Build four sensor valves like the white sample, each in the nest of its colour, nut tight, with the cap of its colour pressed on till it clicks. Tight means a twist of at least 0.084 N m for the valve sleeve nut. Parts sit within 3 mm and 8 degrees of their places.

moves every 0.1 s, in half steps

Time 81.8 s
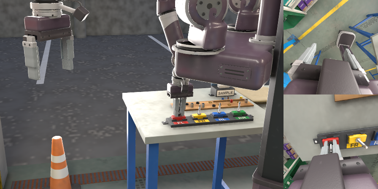C519 R539633569501600500596499527015e523508578 L446555442501600500554499584094e494449451

R502500500500500500509
hold
R502498500
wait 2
R502480500
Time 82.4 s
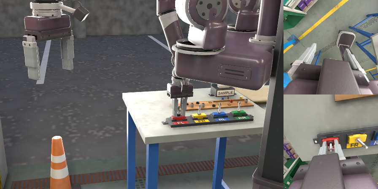C519 R539633569501600500596499527024e523508578 L446555442501600500554499584094e494449451

R502456502
R510426508500502502500
R524412519500508500500
R557448549500520500500
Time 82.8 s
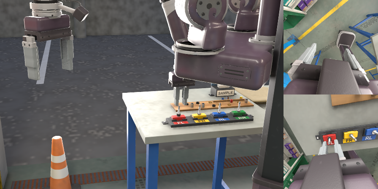C519 R541619570500600501597500524024e527494580 L446556442501600500554499584094e494449451

R588498576500532500500
R602526589498538500500
R604530591500540498500
R604530589502540498500
